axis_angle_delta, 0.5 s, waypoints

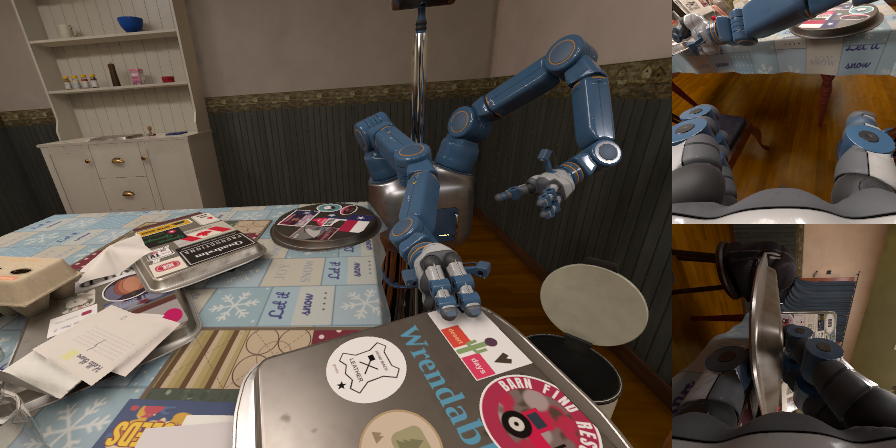R 860 -225 821, 100 -4 0, 0 -7 100, 0, tips 0 -14 114, 15 5 118, -15 4 118. L 494 101 823, 17 -91 -38, -98 -13 -12, 115, tips 0 72 116, 15 -71 117, -15 -71 117. Camera 1192 -394 1092, -92 5 -38, 8 99 -6

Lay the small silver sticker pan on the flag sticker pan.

right position: 0.1 0.3 -3.7; rotation: -0.42 0.43 0.80 2.8; thumb: 0.0 1.4 -0.9; index: 0.0 -0.9 -0.7; middle: 0.1 -1.2 -0.8
left position: 0.0 0.0 0.0; rotation: 0.26 -0.86 -0.44 0.1
